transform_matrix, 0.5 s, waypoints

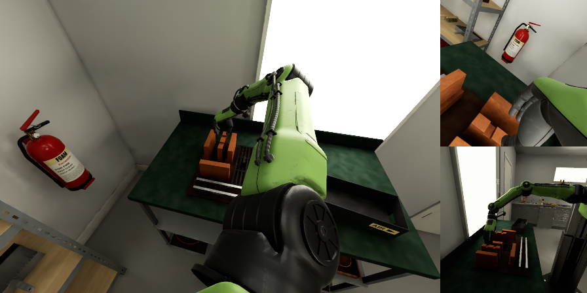R 398 -635 166, 0 0 -100, 94 35 0, 33, tips 15 23 124, 21 71 125, 4 71 125, -12 71 122. Base. Head -60 45. Camera 91 -72 705, 35 -62 -70, -87 -49 0
matrix: -0.349 0.937 -0.002 0.398 0.937 0.349 -0.002 -0.635 -0.001 -0.002 -1.000 0.166; gripper: 0.033; thumb: 0.015 0.023 0.124; index: 0.021 0.071 0.125; middle: 0.004 0.071 0.125; ring: -0.012 0.071 0.122
base: 0.000 0.000 0.000
head: -1.054 0.781

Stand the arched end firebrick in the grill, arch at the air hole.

matrix: -0.351 0.936 -0.002 0.399 0.936 0.351 0.002 -0.636 0.002 -0.001 -1.000 0.151; thumb: 0.015 0.022 0.124
